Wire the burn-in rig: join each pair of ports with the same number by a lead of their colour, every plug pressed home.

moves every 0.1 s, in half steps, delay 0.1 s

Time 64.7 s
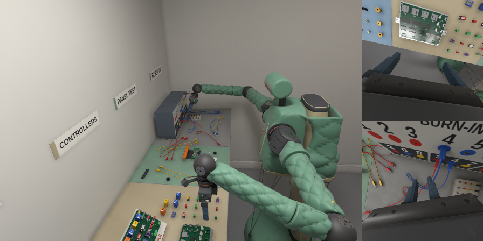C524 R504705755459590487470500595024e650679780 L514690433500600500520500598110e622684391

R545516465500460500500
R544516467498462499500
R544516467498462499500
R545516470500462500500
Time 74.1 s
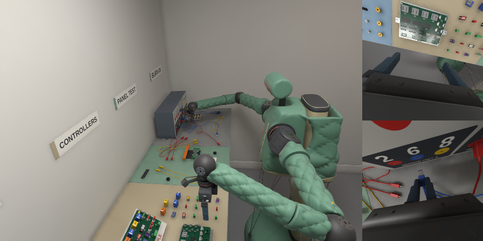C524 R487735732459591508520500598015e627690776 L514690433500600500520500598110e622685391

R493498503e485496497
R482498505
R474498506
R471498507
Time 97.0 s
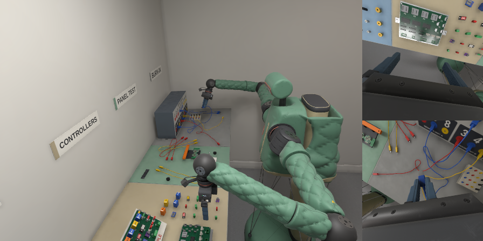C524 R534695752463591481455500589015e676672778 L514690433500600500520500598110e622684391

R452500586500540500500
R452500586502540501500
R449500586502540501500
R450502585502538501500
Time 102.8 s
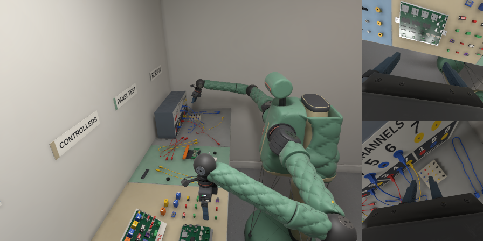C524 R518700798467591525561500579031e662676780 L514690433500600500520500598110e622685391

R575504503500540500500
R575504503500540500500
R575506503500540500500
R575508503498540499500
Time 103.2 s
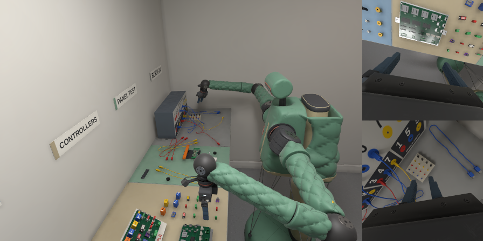C524 R534701799475590534581500558031e673673779 L514690433500600500520500598110e622685391

R572506505498540499500
R568506507500540500500
R561508510500540500500
R554510513498538499500
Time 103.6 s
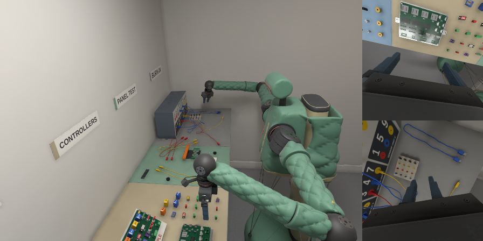C524 R548703800486591540595501532031e682671777 L514690433500600500520500598110e622685391

R548512515499538497500
R546512517501540498500
R545510519500540500500e506506502
R546510517500542500500
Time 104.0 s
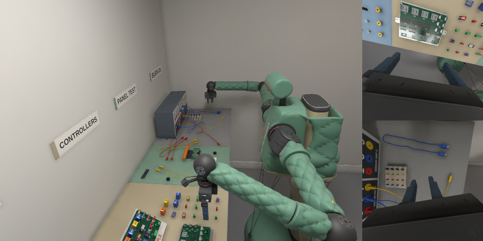C524 R558706803499591542600500503031e685670777 L514690433500600500520500598110e622685391

R545510516500540500500
R543512515500538500500
R545510516500540500500
R545510516500540500500
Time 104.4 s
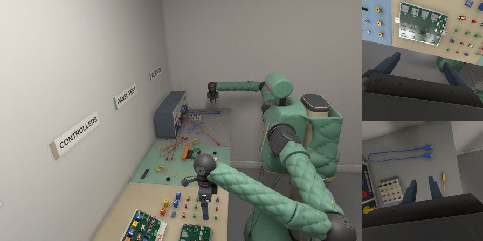C524 R568709807511591540597500474031e687670776 L514690433500600500520500598110e622685391

R544512517500540500500
R545512516500540500500
R543510515500540500500
R542510514500538500500
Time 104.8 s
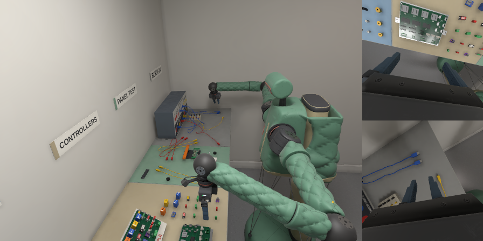C524 R577712810522591535585500447031e690669776 L514690433500600500520500598110e622685391

R543512515500540500500
R544512513501540498500
R544510513501540498500
R543510515500540500500
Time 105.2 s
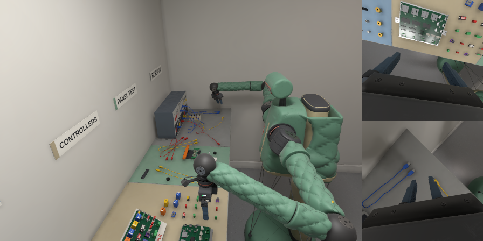C524 R585715813532591528566500425031e692668775 L514690433500600500520500598110e622685391

R542510514500540500500
R542512514500540500500
R536512515500538500500e506504499
R523514520500538500500e493512503
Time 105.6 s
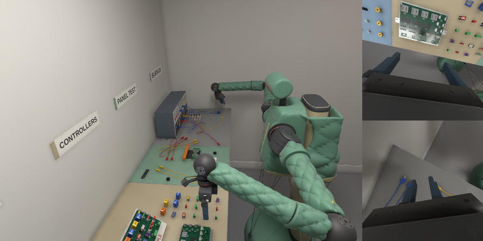C524 R594718816539591517541500409031e695668774 L514690433500600500520500598110e622685391

R501518530500540500500
R468524544500536500500
R440528553500532500500
R430536549500526500500
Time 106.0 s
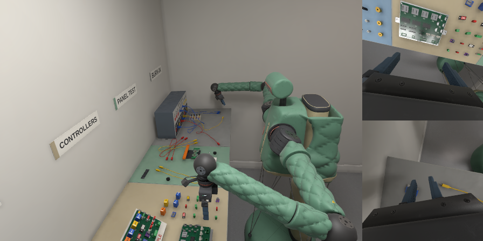C524 R591723824542591506515500401031e683672777 L514690433500600500520500598110e622684391

R438542542502518501500
R460548526502510501500
R479548513502506501500
R495538504
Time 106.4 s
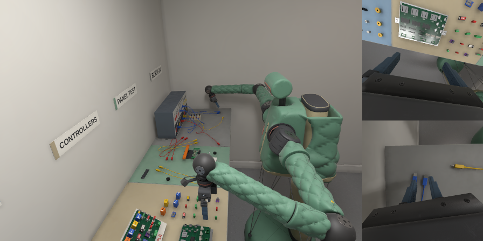C524 R580733832542591500502499400031e671677779 L514690434500600500520500598110e622685391

R500524500
R501510498
hold
hold
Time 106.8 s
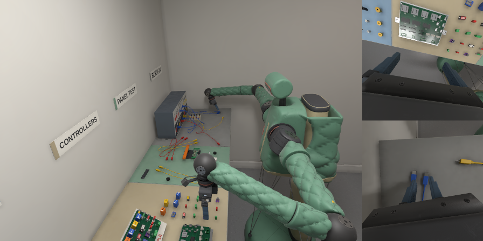C524 R579738833542591500501500400031e670677779 L514690433500600500520500598110e622685391

hold
hold
hold
R501494496
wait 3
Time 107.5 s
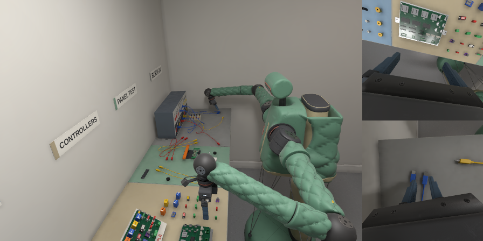C524 R579738832542591500501500400031e670677779 L514690433500600500520500598110e622685391

R502508497
R502520494
R502530494
R502530494
R501528496
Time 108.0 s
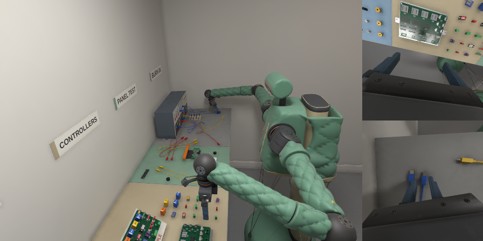C524 R579743832542591500501500400031e670678779 L514690433500600500520500598110e622685391

R501522498
R501516498
R501512498
R501506498
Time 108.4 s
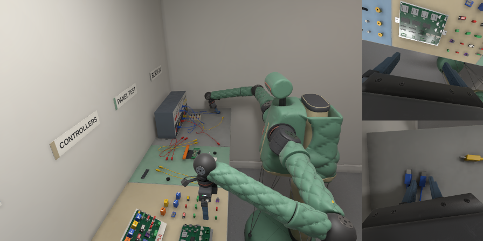C524 R579748831542591500501500400031e670678779 L514690433500600500520500598110e622685391

hold
hold
R501496498500500500469
hold
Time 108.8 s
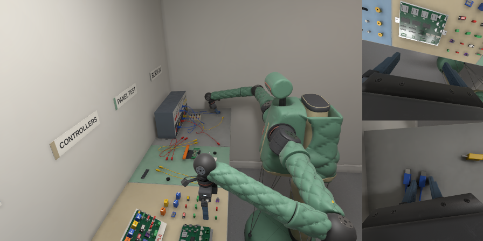C524 R579749831542591500501500400031e670679779 L514690433500600500520500598110e622685391

hold
hold
hold
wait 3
R501480498
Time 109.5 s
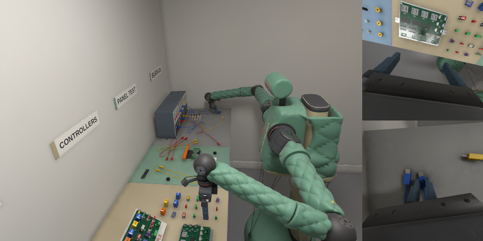C524 R579749831542591500501500400015e669679779 L514690433500600500520500598110e622685391

R501458498
R500430500500496500500
R498412499500488500500
R494414501500478500500
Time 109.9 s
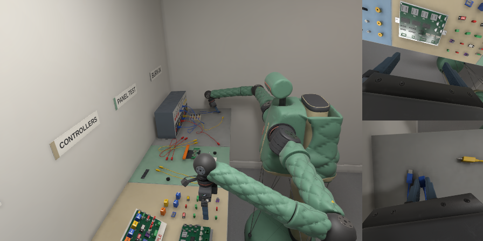C524 R579739832542591501504500400015e671677779 L514690434500600500520500598110e622685391

R489422505501468498500
R485442504501462498500
R485456504500460500500
R485462504500460500500
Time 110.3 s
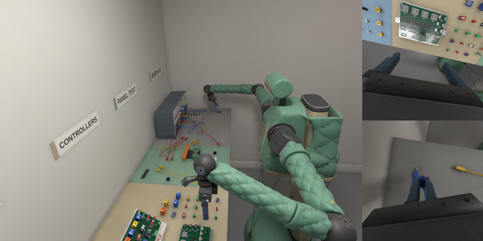C524 R576725832541591512528500404015e671676779 L514690433500600500520500598110e622685391

R485464504500460500500
R485462504500460500500
R485462504500462500500
R485464504500460500500
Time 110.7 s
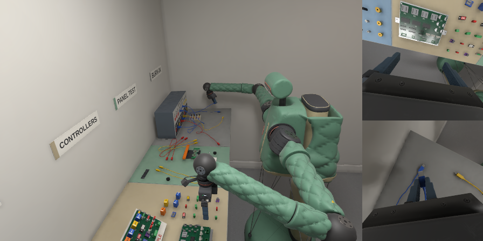C524 R573717834536591523554500416015e672675779 L514690433500600500520500598110e622685391

R482464505500460500500
R482466505502462501500
R479468503502460501500
R477474502500460500500
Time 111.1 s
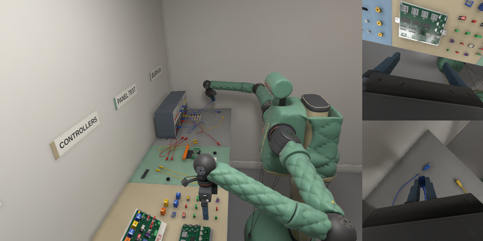C524 R568711835528590532576500435015e673674779 L514690433500600500520500598110e622685391

R470480501500460500500
R466488501500460500500
R464494500499460502500
R464498500499462502500
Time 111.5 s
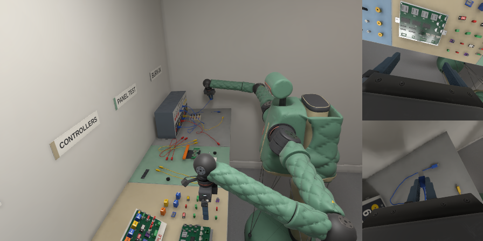C524 R562708836517591539592500460015e672674779 L514690433500600500520500598110e622685391

R461498500500460500500
R460500499500460500500
R460500499502460501500
R460500499502460501500
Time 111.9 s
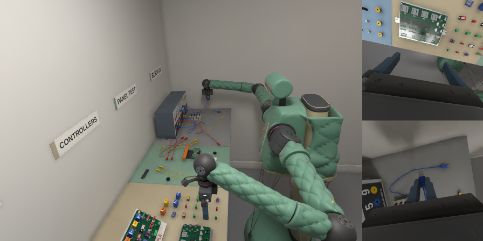C524 R553708836505591542599499488015e671675779 L514690433500600500520500598110e622685391

R462500499500460500500
R461500498500460500500
R461500498499460502500
R461500498499460502500
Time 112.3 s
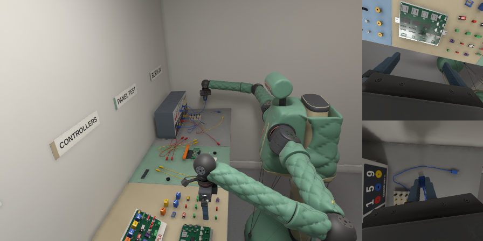C524 R544709836493591542598500518015e668676779 L514690433500600500520500598110e622685391

R462500496500460500500e482498502 Le491496499
R462502496500460500500
R463502494502460501500
R465510491500462500500
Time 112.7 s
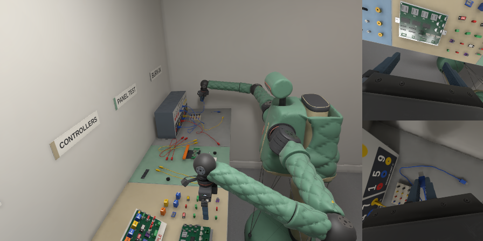C524 R536710835481591537589500545015e666676780 L514690433500600500520500598110e622685391

R466512489500460500500
R469516489499460502500
R472518488499460502500
R473520487500460500500
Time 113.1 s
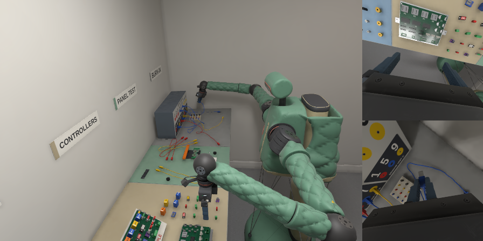C524 R528714834471591530572500569015e664677780 L514690433500600500520500598110e622685391

R472522484502460501500
R474520485502462501500
R474520485500460500500
R471524485500460500500
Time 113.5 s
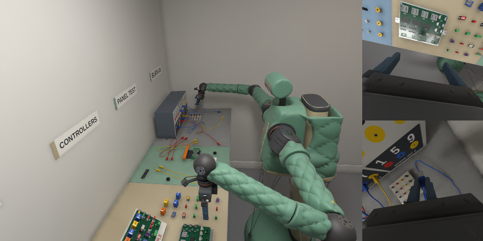C524 R522719831463591521549499587015e662678780 L514690433500600500520500598110e622685391

R470528487499464502500
R463534490499468502500
R460540495500474500500
R461542498500484500500e447512500
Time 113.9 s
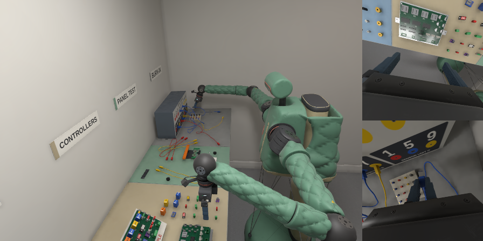C524 R515726828459591510525500597015e655681780 L514690433500600500520500598110e622685391

R467536502500494500500e455510499
R476522503 Le496492499
R486516503
R494504501
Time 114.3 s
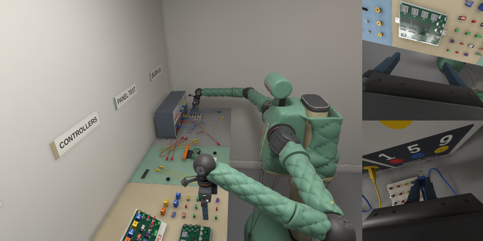C524 R508734829459591508520500598015e649682780 L514690433500600500520500598110e622684391

hold
R501496498
hold
hold
R493496500
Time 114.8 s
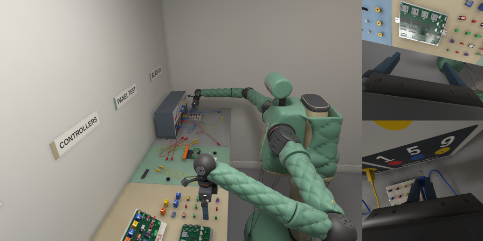C524 R507734829459591508521500598015e648682780 L514690433500600500520500598110e622684391

R482496502
R472496505
R471496507
R476496503
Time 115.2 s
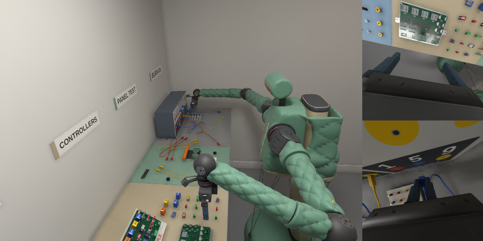C524 R502734830459591508520500598015e642684779 L514690433500600500520500598110e622684391

R486496503
R490496500
R492496502
R492498502
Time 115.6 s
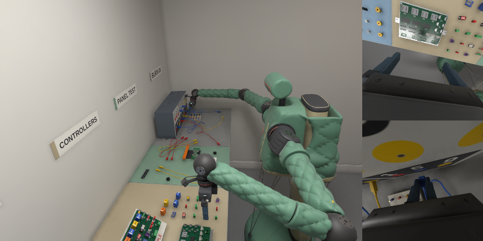C524 R499734831459591508521500598015e639684779 L514690433500600500520500598110e622684391

R493498500
R496496499
hold
hold
